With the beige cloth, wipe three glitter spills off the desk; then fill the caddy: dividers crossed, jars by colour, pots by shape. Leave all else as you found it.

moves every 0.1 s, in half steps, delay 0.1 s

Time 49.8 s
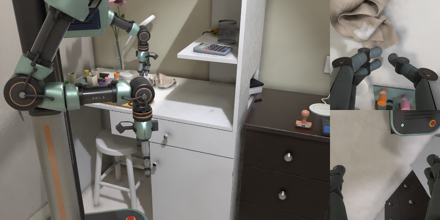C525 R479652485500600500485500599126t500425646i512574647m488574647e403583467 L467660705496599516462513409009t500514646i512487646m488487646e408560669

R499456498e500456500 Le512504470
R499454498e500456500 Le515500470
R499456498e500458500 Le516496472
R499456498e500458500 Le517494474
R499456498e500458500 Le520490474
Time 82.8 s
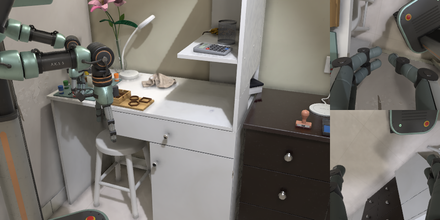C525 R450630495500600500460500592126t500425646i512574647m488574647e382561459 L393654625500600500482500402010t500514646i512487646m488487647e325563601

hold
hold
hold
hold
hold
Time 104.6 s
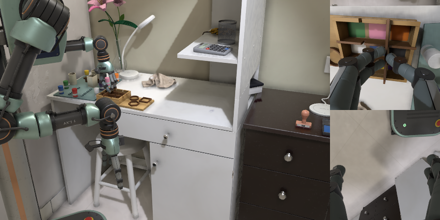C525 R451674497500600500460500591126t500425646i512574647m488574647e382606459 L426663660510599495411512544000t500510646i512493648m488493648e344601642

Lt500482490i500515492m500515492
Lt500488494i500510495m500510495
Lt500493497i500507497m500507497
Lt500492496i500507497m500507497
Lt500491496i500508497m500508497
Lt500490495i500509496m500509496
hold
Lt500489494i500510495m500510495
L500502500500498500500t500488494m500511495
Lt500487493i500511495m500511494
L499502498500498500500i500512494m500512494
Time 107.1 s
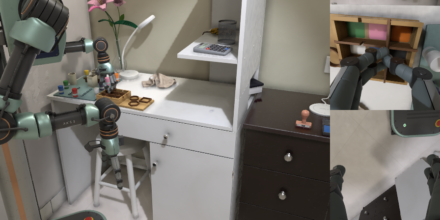C525 R451675496500600500460500591126t500425646i512574647m488574647e382606459 L426664660511599495410512542000t500504643i512498645m488498645e344602641

hold
L498500501
L498494501m500512494
L500492500t500492495i500506496m500506496
Lt500504500i500495500m500495500
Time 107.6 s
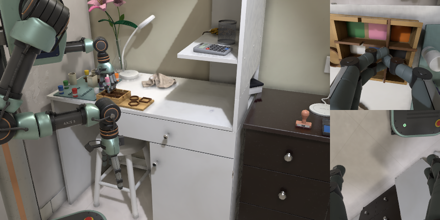C525 R451674497500600500460500591126t500425646i512574647m488574647e382606459 L426664660511599495410512542000t500504643i512498645m488498645e344602642

Lt500512502i500487501m500487501
Lt500513503i500487502m500487502
L499498498
hold
hold
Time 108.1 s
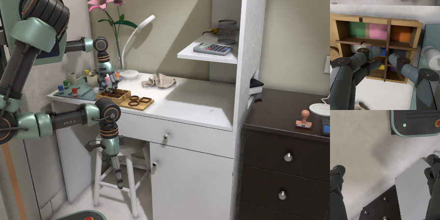C525 R451674497500600500460500591126t500425646i512574647m488574647e382606459 L426663660511599495410512542014t500516645i512485646m488485646e344602642

hold
L502490496
L507482496
L515482491499502498500
L521490488498504497500
L517502490
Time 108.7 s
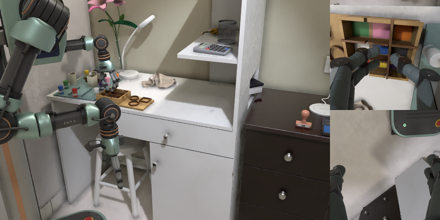C525 R451674497500600500460500591126t500425646i512574647m488574647e382606459 L428661659511599494410513543016t500517646i512484646m488484647e346603641

L509510495
L501516497
L499516498
L499516498
L498516501
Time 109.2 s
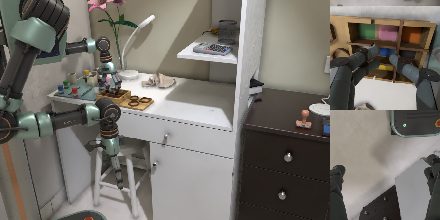C525 R451674497500600500460500591126t500425646i512574647m488574647e382606459 L430664658512599494411514544013t500514644i512484646m488484647e347605638

L498514501t500504501
Lt500505502
hold
Lt500506502i500498502
Li500497502
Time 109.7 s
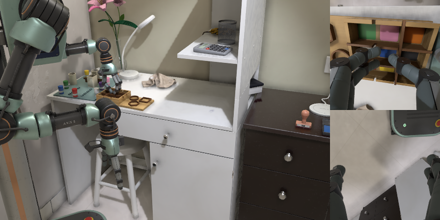C525 R451675496500600500460500591126t500425646i512574647m488574647e382606459 L431664658513599493411515544012t500514644i512486645m488484647e348606638

L494500501t500507502i500497503
L494486501t500502502i500500502m500503500
L497466502t500499500i500499500m500503499
L498452501t500490497i500507497m500508498
L499454498t500483492i500512495m500513495
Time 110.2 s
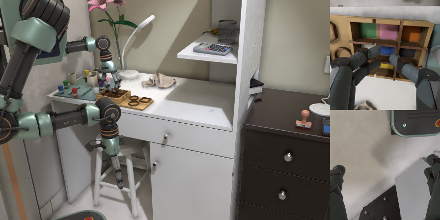C525 R451674497500600500460500591126t500425646i512574647m488574647e382606459 L430659658512599494411514543009t500513645i512486646m488488646e346603642

L498468497t500501501i500501501m500500501
L499482498
hold
Lm500497501
hold
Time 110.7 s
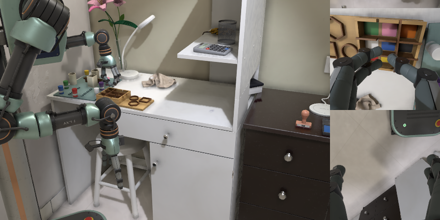C525 R451674497500600500460500591126t500425646i512574647m488574647e382606459 L430655658512599494411514543009t500513645i512488647m488488647e346601644

B501500501
B503495510
B508488527
B514479546
B518473559
B520470564
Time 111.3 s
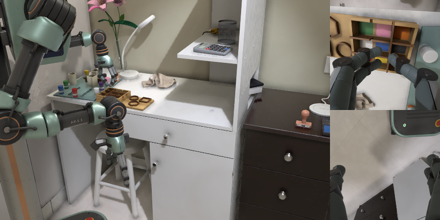C525 R459674500500600500451500587126t500425646i512574647m488574647e398606455 L424655659513599495407514535009t500514645i512487647m488488647e341601635

B519472561
B516476554
B510484537
B505493517
hold
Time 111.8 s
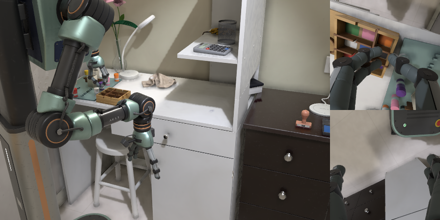C525 R478675508500600500436500577126t500425646i512574647m488574647e422606453 L415655658513599497402513518009t500514645i512487647m488488647e336601622

hold
hold
hold
hold
hold
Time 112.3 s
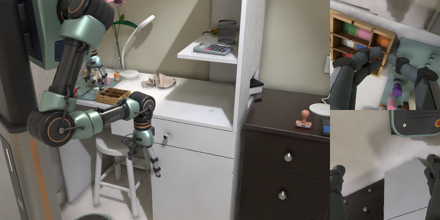C525 R477674508500600500436500577126t500425646i512574647m488574647e421606453 L414655658514599497403514518009t500514645i512487647m488488647e336601622

hold
hold
L497498507500494500500
L494496517497488499500
L490494534497480499500
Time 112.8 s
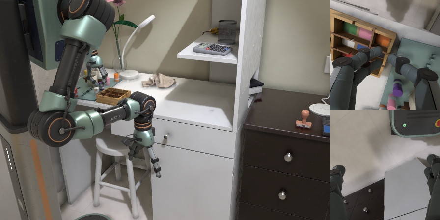C525 R477674508500600500436500577126t500425646i512574647m488574647e421606453 L414655659513599497402514515009t500514645i512487647m488488647e336600623

L485492549496472500500
L481492558493464500500
L479492563493460500500
L478492564493460500500
L478492562495460499500
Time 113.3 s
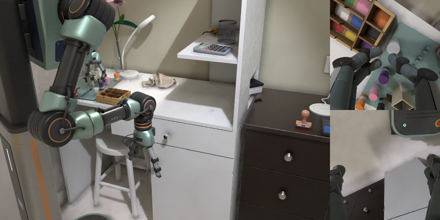C525 R477674508500600500436500577126t500425646i512574647m488574647e421606453 L409653674515599496402514483009t500514645i512487647m488488647e335592631

L476492565495458499500
L477492563495460499500
L476492561495462499500
L475494559495460499500
L472494559493460497500
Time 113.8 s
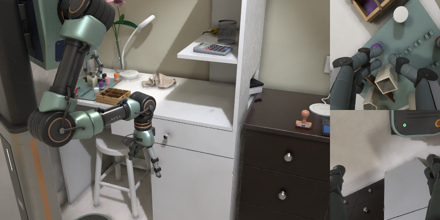C525 R477674508500600500436500577126t500425646i512574647m488574647e421606453 L403652689518598496413513452009t500514645i512487647m488488647e336587637

L470494555493460497500
L468494556495460496500
L468498556496460493500
L466502553496460493500
L467504550496460493500
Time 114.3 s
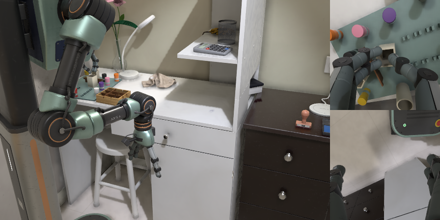C525 R477674508500600500436500577126t500425646i512574647m488574647e421606453 L395651705523597497437513424009t500514645i512487647m488488647e338584641

L464506549496460493500
L464510549496462493500
L467514543495464491500
L476516533496470493500
L483518522498480497500
